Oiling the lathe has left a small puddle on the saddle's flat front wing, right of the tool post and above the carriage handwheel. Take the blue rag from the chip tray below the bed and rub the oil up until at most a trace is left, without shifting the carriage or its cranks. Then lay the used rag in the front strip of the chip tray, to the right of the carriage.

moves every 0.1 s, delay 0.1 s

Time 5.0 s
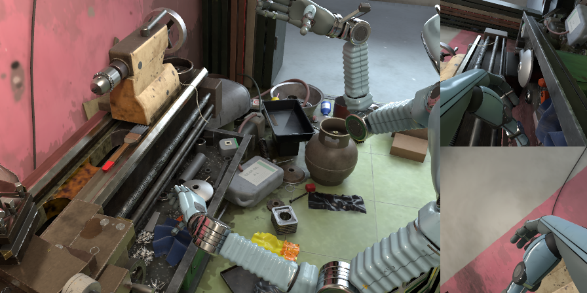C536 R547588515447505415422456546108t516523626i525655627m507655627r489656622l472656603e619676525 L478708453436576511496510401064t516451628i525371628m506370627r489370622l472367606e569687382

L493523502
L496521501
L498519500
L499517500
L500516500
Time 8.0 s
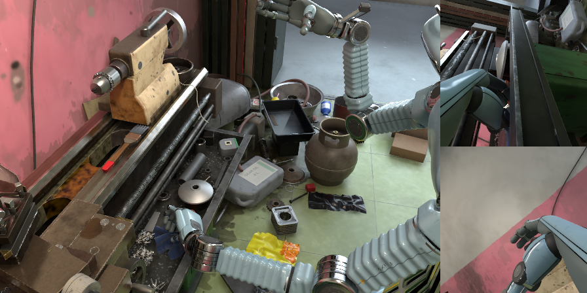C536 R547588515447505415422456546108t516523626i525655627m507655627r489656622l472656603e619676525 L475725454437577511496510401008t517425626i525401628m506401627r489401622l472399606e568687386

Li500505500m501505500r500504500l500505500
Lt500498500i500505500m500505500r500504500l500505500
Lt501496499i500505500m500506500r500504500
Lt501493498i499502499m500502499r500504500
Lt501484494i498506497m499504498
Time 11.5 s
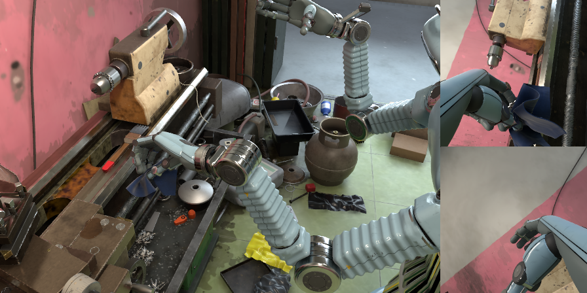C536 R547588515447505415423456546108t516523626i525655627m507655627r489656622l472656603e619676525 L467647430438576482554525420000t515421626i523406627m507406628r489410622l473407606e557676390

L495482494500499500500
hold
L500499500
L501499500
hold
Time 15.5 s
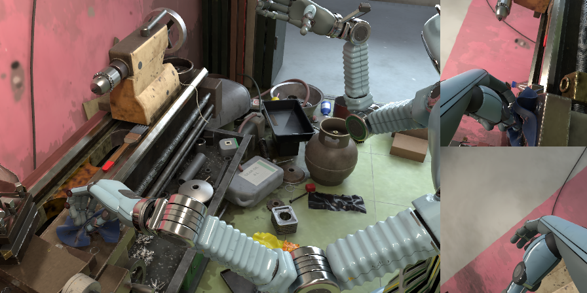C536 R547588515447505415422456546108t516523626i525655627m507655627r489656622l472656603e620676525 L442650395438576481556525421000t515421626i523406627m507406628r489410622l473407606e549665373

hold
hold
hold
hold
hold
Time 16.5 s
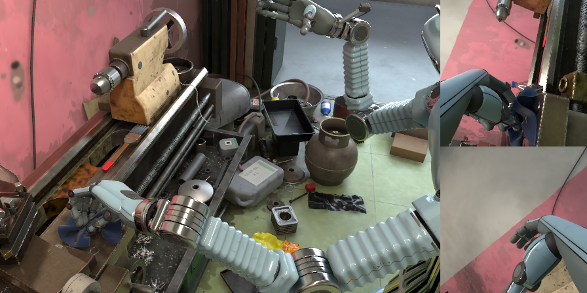C536 R547588515447505415422456546108t516523626i525655627m507655627r489656622l472656603e620676525 L443650394438576481556525421000t515421626i523406627m507406628r489410622l473407606e550666373

L491500497
L489499504
L491499510
L500500513e499502510
L509500512e504509509
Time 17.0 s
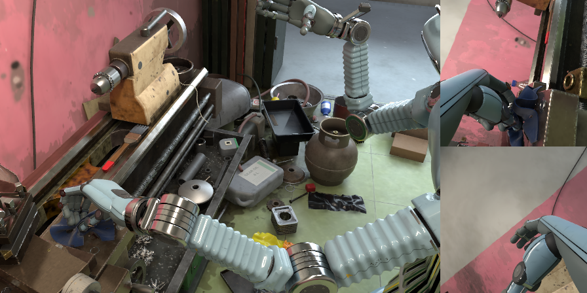C536 R547588515447505415422456546108t516523626i525655627m507655627r489656622l472656603e620676525 L439650396438576481556525421000t515421626i523406627m507406628r489410622l473407606e548663374

L517500504e508514502
L520499495
L515500486
L506500482
L493500484
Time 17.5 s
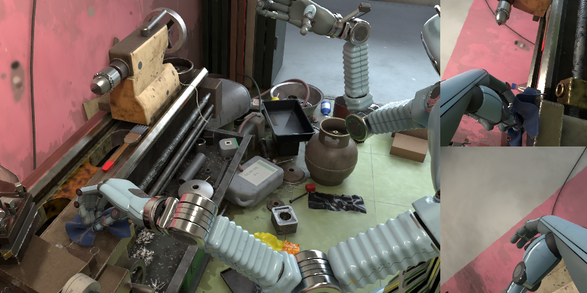C536 R547588515447505415422456546108t516523626i525655627m507655627r489656622l472656603e619676525 L447650394438576481556526421000t515421626i523406627m507406628r489410622l473407606e551668374

L483500490
L479499501
L481500511
L490499517
L502499518
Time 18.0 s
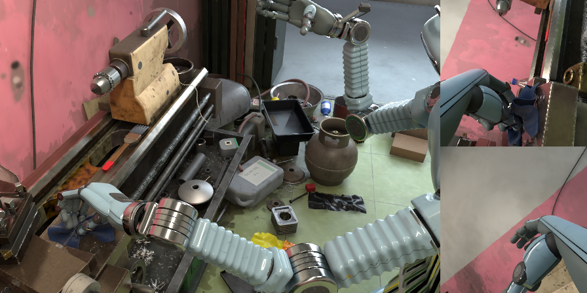C536 R547588515447505415422456546108t516523626i525655627m507655627r489656622l472656603e619676525 L438650394438576481556525421000t515421626i523406627m507406628r489410622l473407606e547662373

L514500512
L521500504e510517503
L521500493
L515500485
L503500482
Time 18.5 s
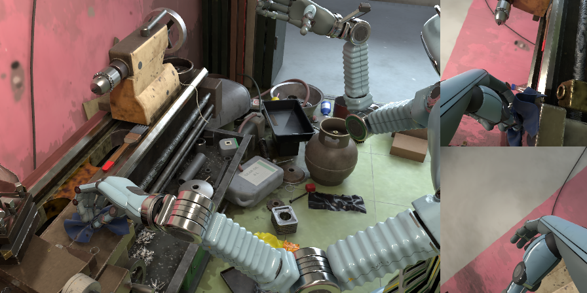C536 R547588515447505415422456546108t516523626i525655627m507655627r489656622l472656603e619676525 L446650396438576481556526421000t515421626i523406627m507406628r489410622l473407606e550668375

L492500484
L483499492
L478499501
L482500512
L490497518
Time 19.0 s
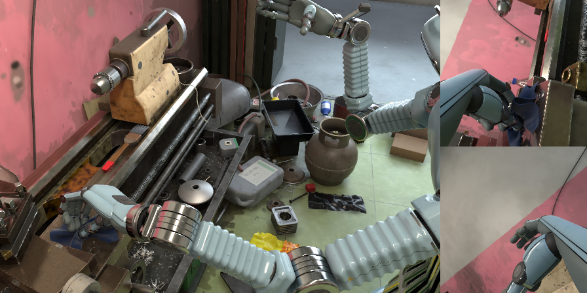C536 R547588515447505415422456546108t516523626i525655627m507655627r489656622l472656603e619676525 L439650392438576481556525421000t515421626i523406627m507406628r489410622l473407606e548663372

L499484516
L507470512
L517464517e496493511
L526467525
L532477533
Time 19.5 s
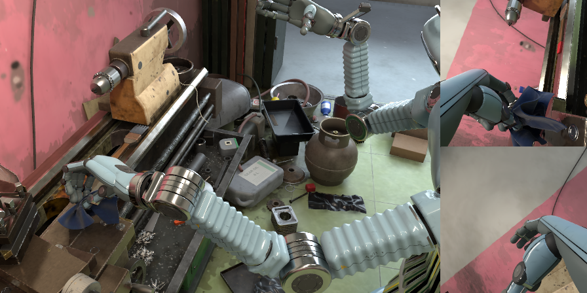C536 R547588515447506415422456546108t516523626i525655627m507655627r489656622l472656603e619676525 L443638402438576481556526421000t515421626i523406627m507406628r489410622l473407606e545659377

L536487537
L536498539
L534506540e513519522
L528511536e513519521
L521513529e512516515
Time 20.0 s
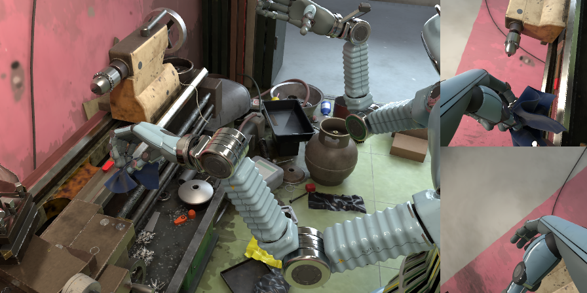C536 R547588515447505415422456546108t516523626i525655627m507655627r489656622l472656603e619676525 L461634422438576481556526421000t515421626i523406627m507406628r489410622l473407606e549666386

L511509516
hold
hold
hold
hold
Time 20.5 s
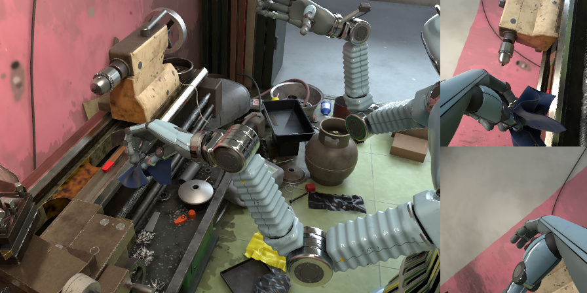C536 R547588515447506415422456546108t516523626i525655627m507655627r489656622l472656603e619676525 L465637428438576481556525421000t515421626i523406627m507406628r489410622l473407606e552670390

hold
hold
hold
hold
hold
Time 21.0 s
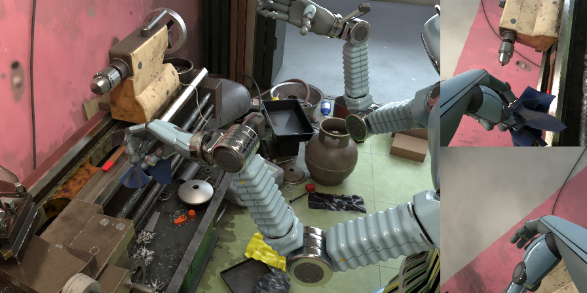C536 R547588515447505415422456546108t516523626i525655627m507655627r489656622l472656603e619676525 L465637428438576481556525421000t515421626i523406627m507406628r489410622l473407606e552670390

hold
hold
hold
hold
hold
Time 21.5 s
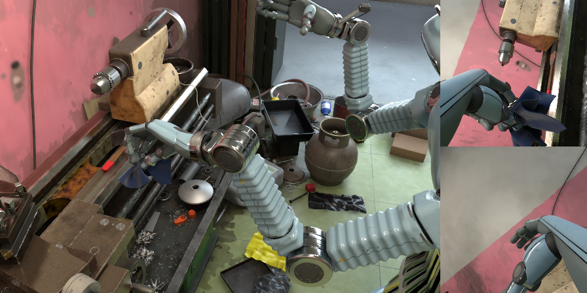C536 R547588515447505415422456546108t516523626i525655627m507655627r489656622l472656603e619676525 L465637428438576481556525421000t515421626i523406627m507406628r489410622l473407606e552670390

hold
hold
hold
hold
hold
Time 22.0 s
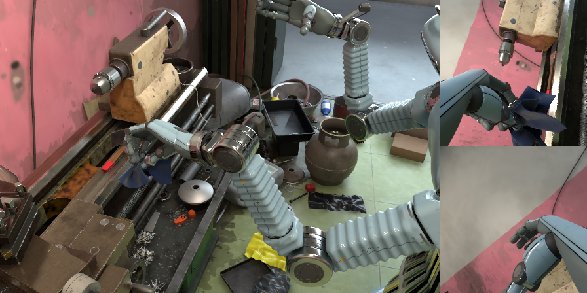C536 R547588515447505415422456546108t516523626i525655627m507655627r489656622l472656603e619676525 L465637428438576481556525421000t515421626i523406627m507406628r489410622l473407606e552670390

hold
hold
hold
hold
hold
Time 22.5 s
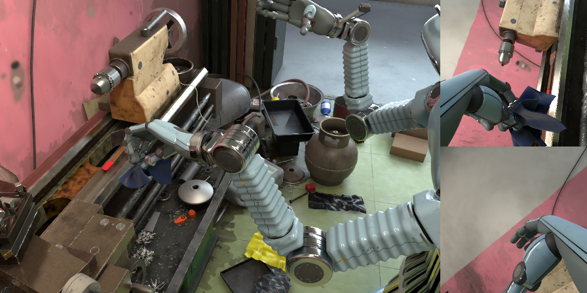C536 R547588515447505415422456546108t516523626i525655627m507655627r489656622l472656603e619676525 L465637428438576481556525421000t515421626i523406627m507406628r489410622l473407606e552670390

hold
L505510504
L509522509
L510534513499501500500
L510541516498501499500
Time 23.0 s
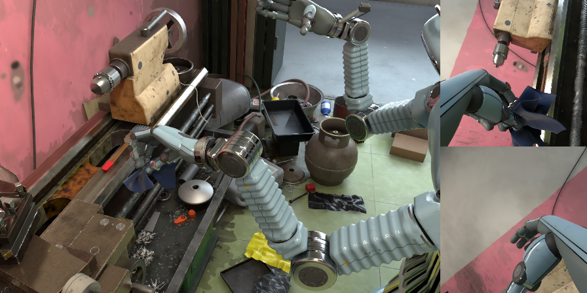C536 R547588515447506415422456546108t516523626i525655627m507655627r489656622l472656603e619676525 L467642429438576481556525421000t515421626i523406627m507406628r489410622l473407606e555674391

L510546516497501499500e525524504
L509548516497502499500e524522502
L507548516497502498500e519518490
L505549515497502498500e516515488
L504549513497502499500e517514494
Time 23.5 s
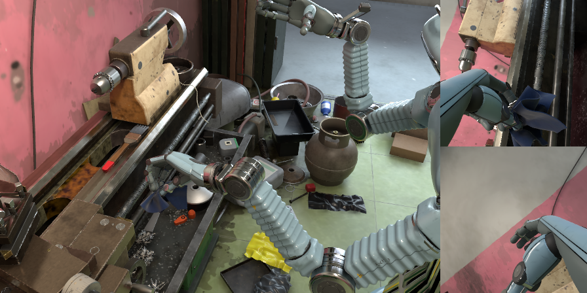C536 R547588515447506415422457546108t516523626i525655627m507655627r489656622l472656603e620676525 L472669439439576478554520418000t515421626i523406627m507406628r489410622l473407606e567686390

L503549513497503499500e514511491
L502549512497503498500e510507488
L501549510497502498500e509506492
L500548509497502499500e510507498
L500546508498502499500
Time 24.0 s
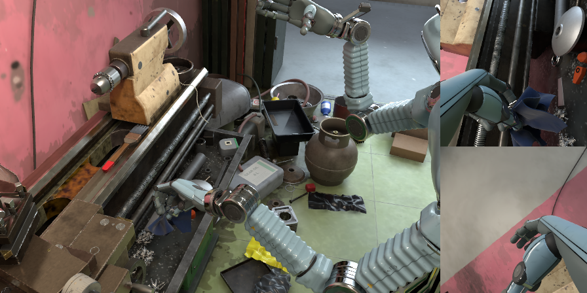C536 R547588515447506415422456546108t516523626i525655627m507655627r489656622l472656603e620676525 L473696445441577476551513415000t515421626i523406627m507406628r489410622l473407606e574691385

L500541506499501499500
L500535505499501500500e503501497
L500529504e499499493
L499525502e498499495
L499522501500500499500
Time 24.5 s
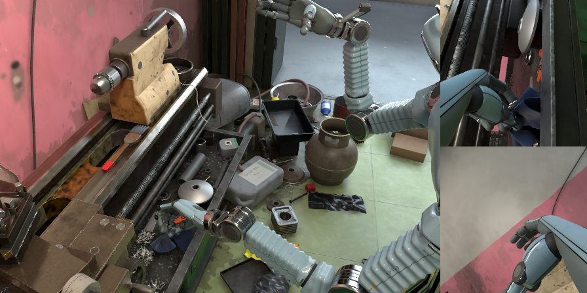C536 R547588515447506415423456546108t516523626i525655627m507655627r489656622l472656603e620676525 L473717449441576475550511414000t515421626i523406628m507406628r489410622l473407606e577693385

L499517500
L500509501
hold
L501500500
hold
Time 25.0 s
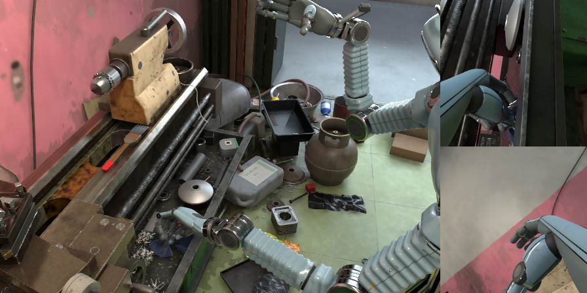C536 R547588515447505415422456546108t516523626i525655627m507655627r489656622l472656603e620676525 L472723449441577475550510414000t515421626i523406628m507406628r489410622l473407606e577693385

Lt503479491r500499500
Lt503486495i500506497m499503498r499494501l499495501
Lt502501499i501493499m500491499r499485501l499486501
Lt501510501i501484500m500486500r500487501l500485501
Lt501513501i500484500m500485500r500485500l499485499
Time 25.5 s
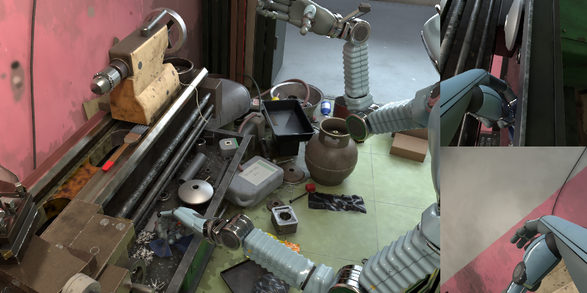C536 R547588515447505415422456546108t516523626i525655627m507655627r489656622l472656603e620676525 L472723449441577475550510414003t516420626i524402627m507400627r488400623l471397608e577693385

Ll501491499
Lt500505500i500497500m500496500r500494499l501495499
hold
Lt500504499
Lt500500499
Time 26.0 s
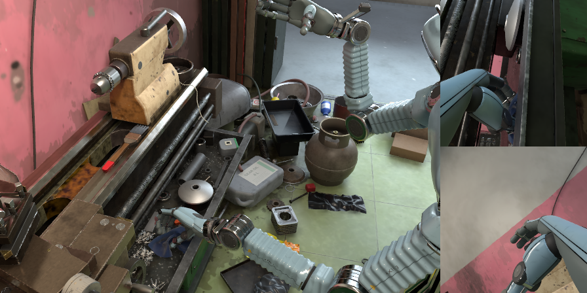C536 R547588515447505415422456546108t516523626i525655627m507655627r489656622l472656603e620676525 L472723449441577475550510414029t516434629i525389627m507388627r489388622l473386606e577693385

L500498500t500499498r500499500l500499500
L501491500t500499499
L501483499t500503500i500496500m500496500r500496500l500496500
L502479498
L503477498t500505501i500494500m500495500r500495500l500495500
